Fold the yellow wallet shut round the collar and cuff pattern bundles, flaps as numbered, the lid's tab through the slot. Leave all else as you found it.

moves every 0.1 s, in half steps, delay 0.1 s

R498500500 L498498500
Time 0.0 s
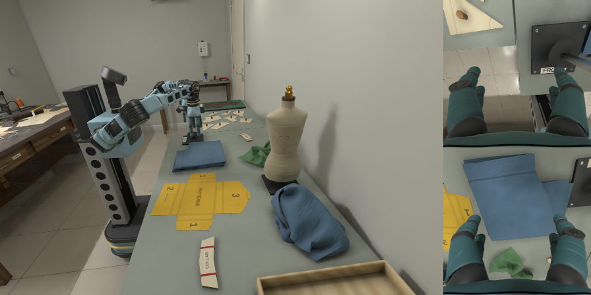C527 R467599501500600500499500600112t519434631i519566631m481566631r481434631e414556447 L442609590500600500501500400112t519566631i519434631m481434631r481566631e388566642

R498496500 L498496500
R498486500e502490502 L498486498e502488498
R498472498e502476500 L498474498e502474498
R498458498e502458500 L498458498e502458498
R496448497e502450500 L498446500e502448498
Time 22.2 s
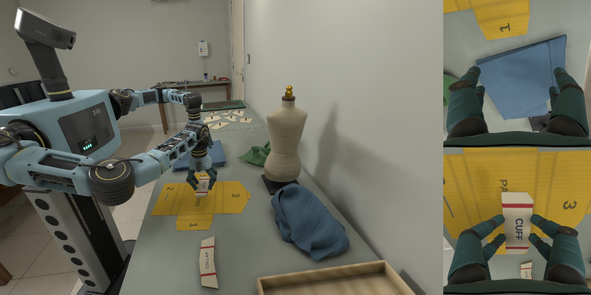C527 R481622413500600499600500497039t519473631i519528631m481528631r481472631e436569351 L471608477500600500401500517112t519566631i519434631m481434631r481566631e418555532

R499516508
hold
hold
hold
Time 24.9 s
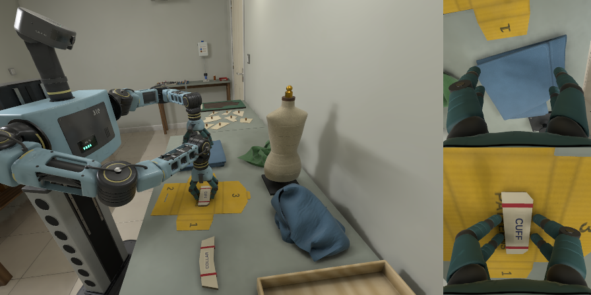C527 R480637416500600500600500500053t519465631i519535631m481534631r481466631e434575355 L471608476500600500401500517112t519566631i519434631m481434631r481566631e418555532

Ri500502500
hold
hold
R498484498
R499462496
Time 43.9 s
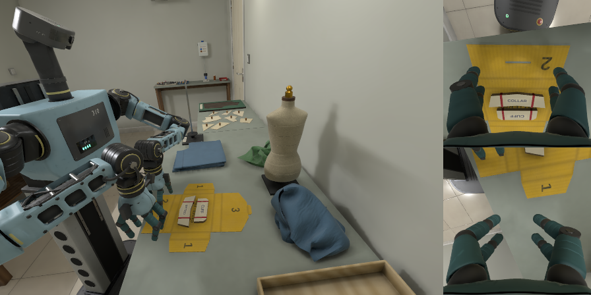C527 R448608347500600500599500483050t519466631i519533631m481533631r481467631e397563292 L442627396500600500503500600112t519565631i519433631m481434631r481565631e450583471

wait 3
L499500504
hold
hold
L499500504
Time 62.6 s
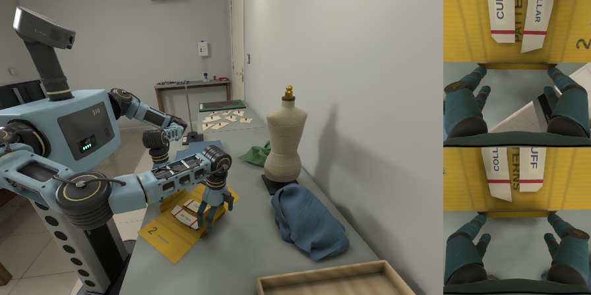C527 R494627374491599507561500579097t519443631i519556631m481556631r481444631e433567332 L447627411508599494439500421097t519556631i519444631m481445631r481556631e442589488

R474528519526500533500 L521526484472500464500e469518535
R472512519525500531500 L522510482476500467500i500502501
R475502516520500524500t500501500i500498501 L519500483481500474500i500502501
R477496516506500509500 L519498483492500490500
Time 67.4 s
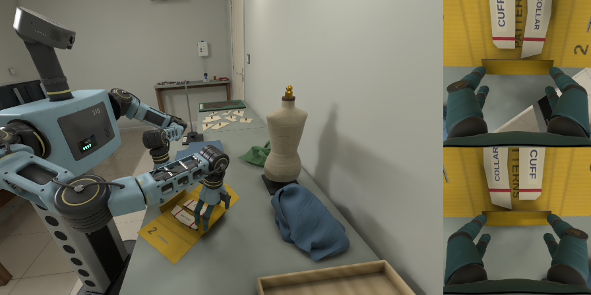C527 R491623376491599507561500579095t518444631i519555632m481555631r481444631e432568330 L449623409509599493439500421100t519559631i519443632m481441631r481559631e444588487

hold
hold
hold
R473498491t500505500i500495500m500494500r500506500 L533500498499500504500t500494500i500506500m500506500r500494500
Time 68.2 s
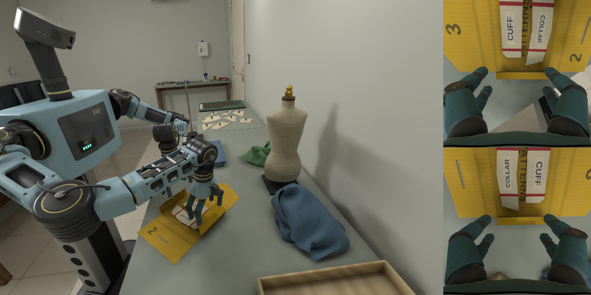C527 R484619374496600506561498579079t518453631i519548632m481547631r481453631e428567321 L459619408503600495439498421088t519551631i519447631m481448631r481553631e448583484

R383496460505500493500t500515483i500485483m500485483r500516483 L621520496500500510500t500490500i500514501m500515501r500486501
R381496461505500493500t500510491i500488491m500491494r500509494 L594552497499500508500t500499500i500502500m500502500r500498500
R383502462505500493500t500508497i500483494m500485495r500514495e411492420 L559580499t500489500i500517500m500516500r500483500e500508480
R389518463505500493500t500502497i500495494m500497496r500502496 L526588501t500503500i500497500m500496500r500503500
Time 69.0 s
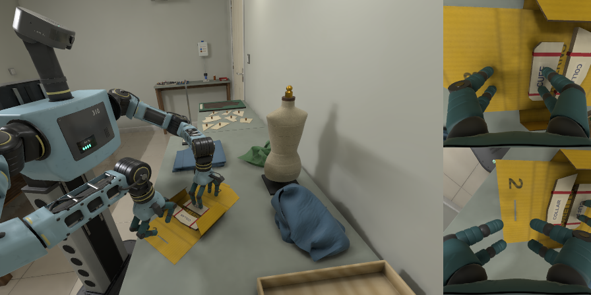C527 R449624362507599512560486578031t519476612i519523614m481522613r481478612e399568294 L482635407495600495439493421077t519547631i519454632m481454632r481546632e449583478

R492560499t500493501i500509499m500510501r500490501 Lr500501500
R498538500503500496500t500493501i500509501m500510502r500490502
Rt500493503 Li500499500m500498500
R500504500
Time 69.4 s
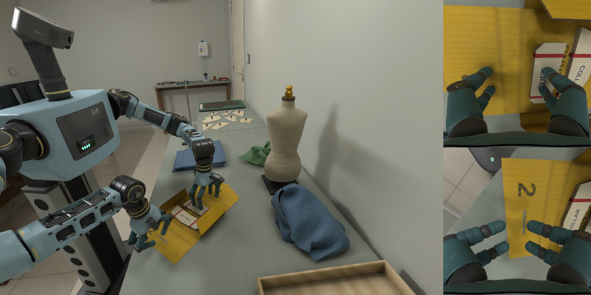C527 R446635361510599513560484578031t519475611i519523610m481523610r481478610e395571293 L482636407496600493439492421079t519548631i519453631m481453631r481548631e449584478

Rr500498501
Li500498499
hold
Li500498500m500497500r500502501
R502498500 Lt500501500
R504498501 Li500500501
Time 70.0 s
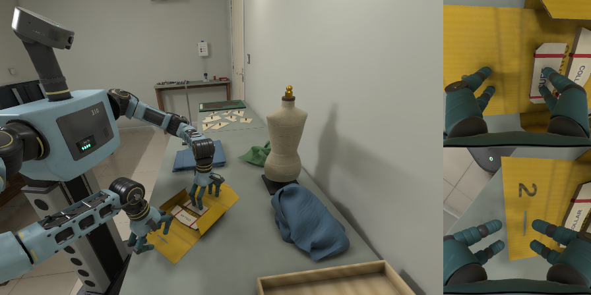C527 R446635361510598514560483578040t519472612i519528612m481528612r481472612e395571293 L482636407495600493439492421081t519548631i519451631m481453631r481548631e449584478

Li500501500
hold
Lm500496500
hold
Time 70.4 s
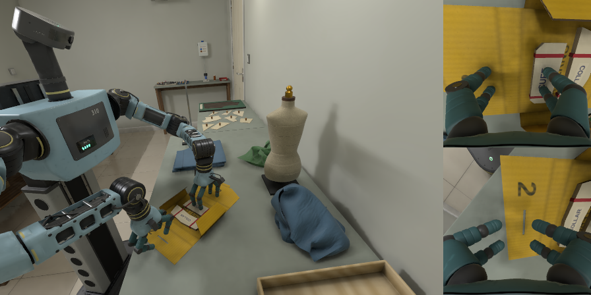C527 R446635361510598514560483578040t519472612i519528612m481528612r481472612e395571293 L483636407495600493439492421081t519548631i519451631m481453631r481548631e449584478

L498518502502500498500i500502501
R500508502500502500500
R500524502 Lt500500501
R499534504 Lm500495501
R502532502 Lm500496500
R503520505 Lm500496500
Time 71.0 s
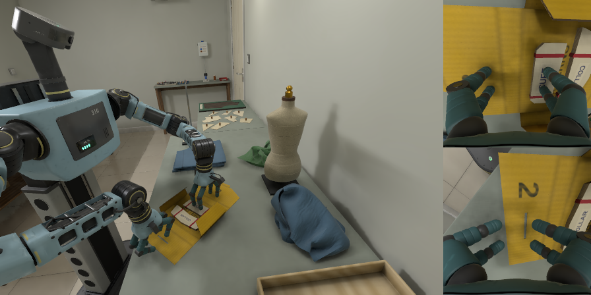C527 R446639361510599514561483578040t519472612i519528612m481528612r481472612e395572294 L483636407495600493439492421081t519549631i519452631m481452631r481548631e449584478

R507512505 Li500502500m500499500r500499500
R508506510 Lt500495500i500509500m500508500r500492500
R508502512 Lt500490500i500516500m500516500r500484500
R508502512 Lt500487500i500519500m500520500r500480500
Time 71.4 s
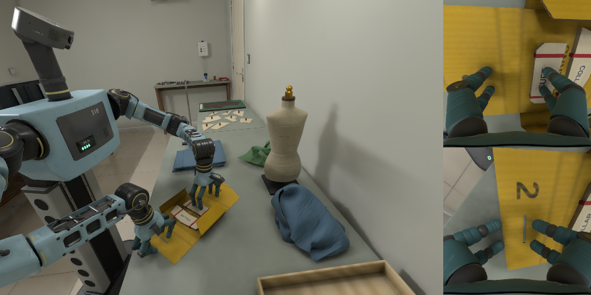C527 R447641362510598514561483578039t519472612i519528612m481528612r481472612e396574295 L483636407495600493439492421078t519548631i519454631m481452631r481548631e449584478

R508502510 L498518502t500491500i500511500m500513500r500486500
Lt500495500i500501500m500504500r500491500
R505502507 Lt500498500i500494500m500496500r500496500
Lt500500501i500492500m500494500r500498500
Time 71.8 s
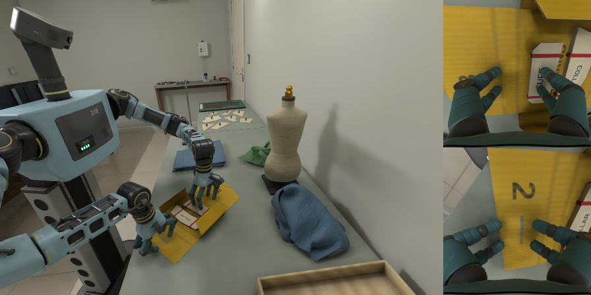C527 R448641363510599514561483578040t519472612i519528612m481528612r481472612e398575296 L482636407495600493439491421061t519544631i519467631m481464631r481544631e449584478

Lt500501501i500491501m500493501r500499501
Li500491500m500492500r500500501
Lt500501500i500492500m500492500r500500501
R505500505 Lt500501500i500492500m500492500r500501501
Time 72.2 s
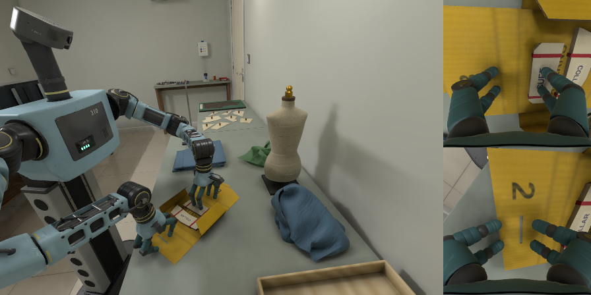C527 R448641363510599513561483578040t519472613i519528612m481528612r481472613e398575296 L482636407495600493439491421068t518545631i519461631m481462631r481545631e449584478

R505494507 Lt500501500m500493500
R505486507
R505478507t500501499 Li500493500r500501500
R506468509 Lt500501500m500495500
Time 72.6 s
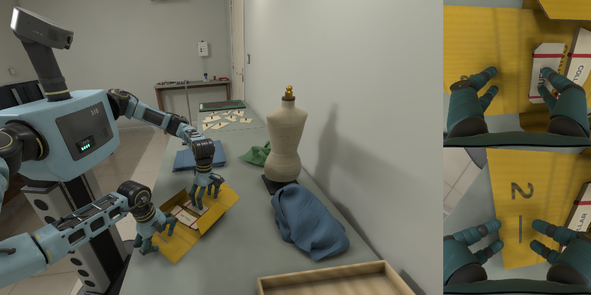C527 R448640364510599514561483578041t519471613i519528612m481528612r481471613e398574296 L482636407495600493439491421070t518546631i519460631m481458631r481546631e449584478

R510460512t500502498
R515452519
R519448526
R526448535r500502498
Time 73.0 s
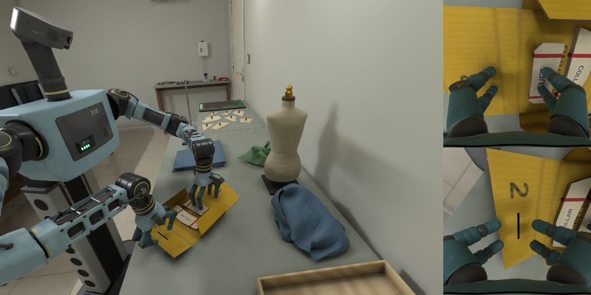C527 R449633365510599514561483578041t519471613i519528612m481528612r481471613e399573296 L482636407495600493439492421072t518546631i519458631m481457631r481546631e449584478

R531456540t500503497
R518472524t500502498
R490498488r500501499
R469524460r500500501e453486469
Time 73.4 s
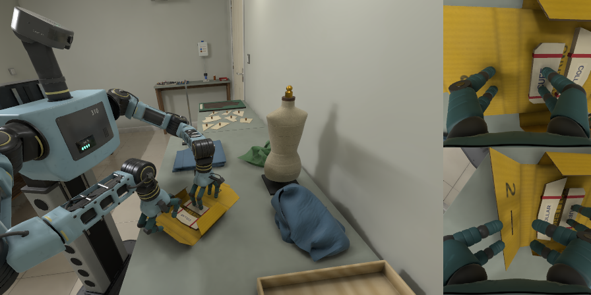C527 R453626369510599514561483578038t519473611i519528612m481528612r481473611e405572299 L482636407495600493439492421072t518546631i519458631m481458631r481546631e449584478

R461546450
R470558464t500499501r500499501
R485566483
R495556495
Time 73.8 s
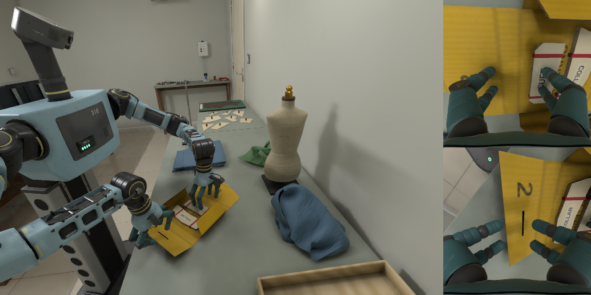C527 R447633362511598514560482578038t519473611i519528612m481528612r481473612e397571294 L482636407495600493439492421072t518547631i519458631m481458631r481546631e449584478

R500534500t500499501
hold
hold
hold
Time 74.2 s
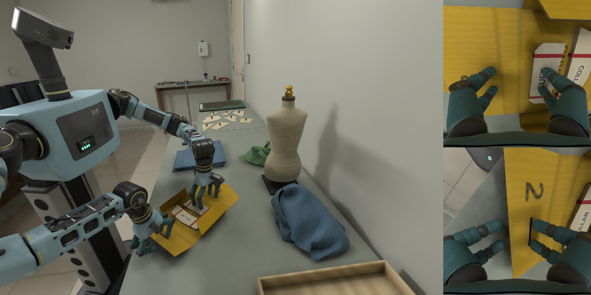C527 R447639362510598514561483578040t519472612i519528612m481528612r481472612e396573294 L482636407495600493439492421072t518547631i519458631m481458631r481546631e449584478

R512502512503500496500t500503497i500497497m500497497r500502497
R520506524507500493500
R523506529510500492500r500503498
R518500524507500493500t500504499i500496499m500496499r500504499
R512494514505500495500t500504499i500495499m500495499r500504499
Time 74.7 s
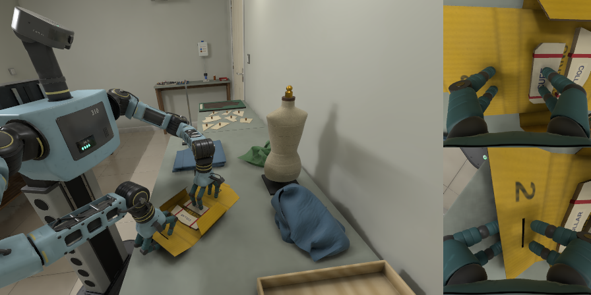C527 R449640365513598517560479577034t519475610i519525610m481525609r481474610e397574295 L482636407495600493439492421072t518547631i519458631m481458631r481546631e449584478

R508488510505500497500t500505500i500495500m500495500
R505486507t500505500i500495500m500495500r500506500
R501484504502500498500t500505500i500495500m500495500r500505500
R500486502t500505500i500495500m500495500r500505500
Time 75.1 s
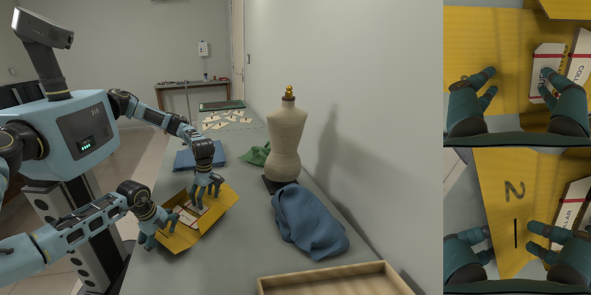C527 R451638367516597520559475576024t519480609i519520609m481520609r481479609e397574295 L482636407495600493439492421073t518547631i519458631m481457631r481546631e449584478

R498488500t500499500i500495500m500495500r500505500
R498494498i500495500m500495500r500505500
R497498495i500495500m500495500r500505500
Ri500495500m500495500r500500499
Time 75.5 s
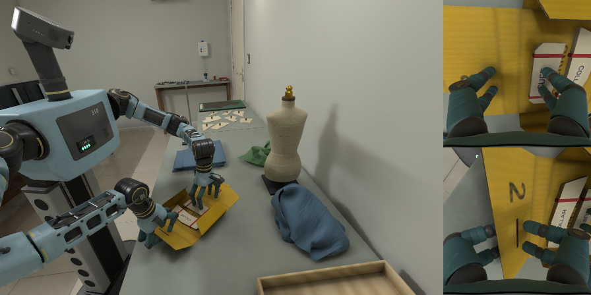C527 R451636367516597520559474576017t519481609i519515609m481515609r481484610e397573295 L482636407495600493439492421073t518547631i519458631m481457631r481546631e449584478

Ri500495500m500495500
Ri500495500m500495500
Ri500495500m500495500r500499500
Ri500495500m500495500
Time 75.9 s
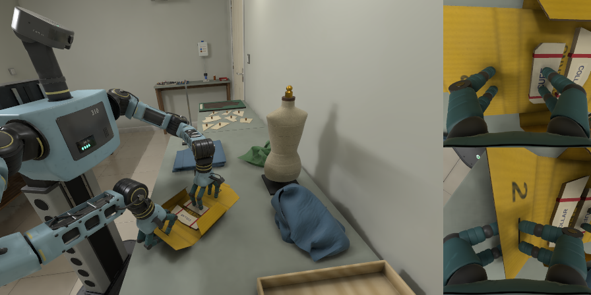C527 R450636366516597520559474576012t519480609i519509609m481509609r481484609e396573295 L482636407495600493439492421073t518547631i519458631m481457631r481546631e449584478

Rt500503498i500498498m500498498r500504498
Rt500506497i500496496m500496496r500507496
R504496503498500502500t500507496i500495494m500495494r500510494
R506490509495500503500t500504498i500495496m500495496r500508495
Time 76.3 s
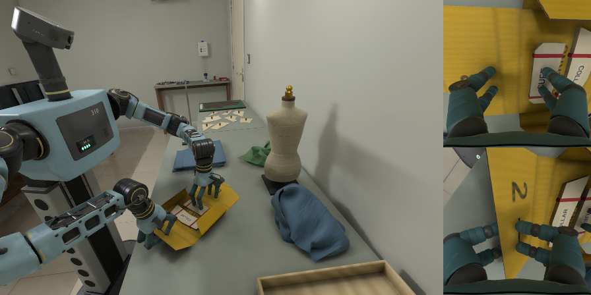C527 R450636366516597520559474576006t519483608i519505608m481505608r481486608e396573295 L482636407495600493439492421073t518547631i519458631m481457631r481546631e449584478

R513482517491500506500
R521476528486500512500r500505497
R529478538481500517500
R534484545476500520500
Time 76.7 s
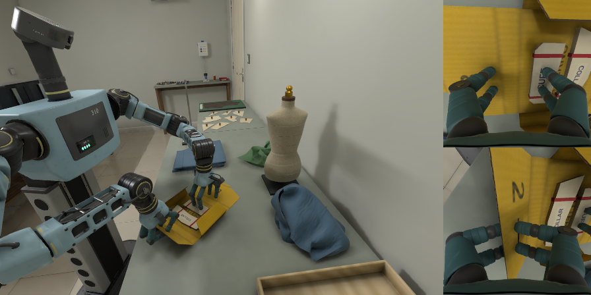C527 R452634368513598516560479577001t519486606i519504606m481504607r481489607e401574297 L482636407495600493439492421073t518547631i519458631m481457631r481546631e449584478

R533492543474500519500
R526494533479500514500i500498498
R518492526486498510500
R515484519
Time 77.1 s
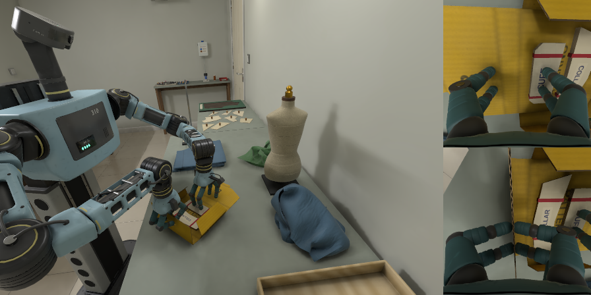C527 R457632375502600503562497578000t519487606i519503606m481503606r481489606e415576309 L482636407495600493439492421073t518547631i519458631m481457631r481546631e449584478

R515480519
R518476524500500500500
R521476528e526486523
R521482528
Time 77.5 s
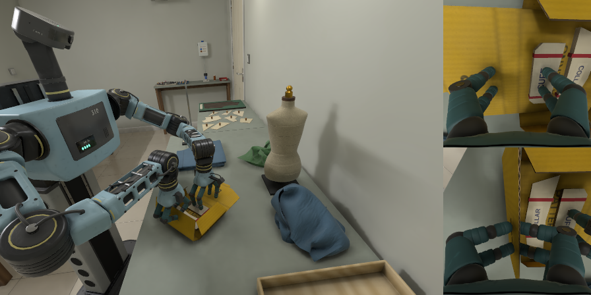C527 R460629378500600500562500579000t519487606i519503606m481503607r481489606e420575313 L482636407495600493439492421073t518547631i519458631m481457631r481546630e449584478

R515488519
R500494500
R484496479
R469502461
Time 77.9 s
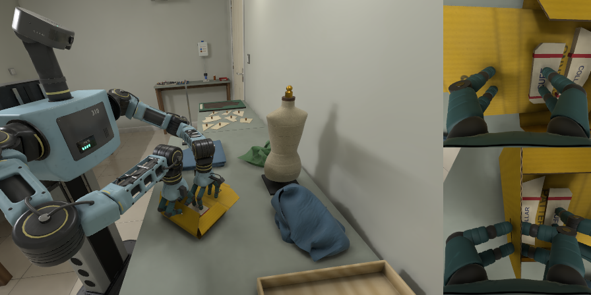C527 R462626381500600500562500578000t519487606i519503607m481503607r481489606e423573316 L482636407495600493439492421073t518547631i519458631m481457631r481546630e449584478

R467506457
R475506469
hold
hold
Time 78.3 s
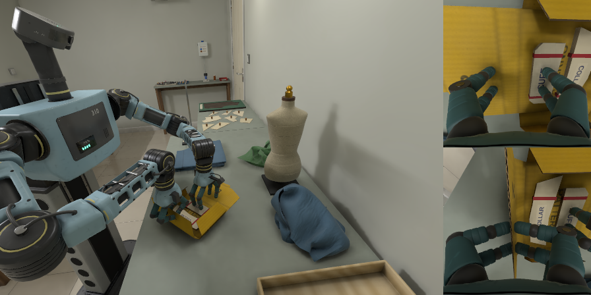C527 R457627375501600500562500579000t519487606i519503606m481503607r481489607e418573310 L482636407495600493439492421073t518547631i519458631m481457631r481546631e449584478

hold
hold
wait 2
R502470500500504500500t500499502i500499500m500499500r500503500
R502440498500512500500t500490513i500511513m500511513r500493512
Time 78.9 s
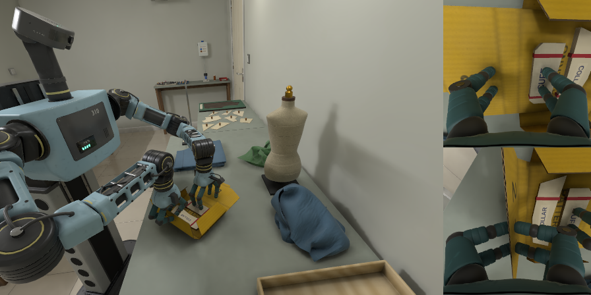C527 R457627374500600500562500579000t519487606i519503606m481503607r481489607e417573309 L482636407495600493439492421073t518547631i519458631m481457631r481546630e449584478

R501414492502532498500t500474522i500533523m500532522r500474521
R497414481507554497500t500470521i500539522m500538521r500465521
R489434459515582495500i500536513m500536513
R477460437524604492500t500488504i500522505r500481505
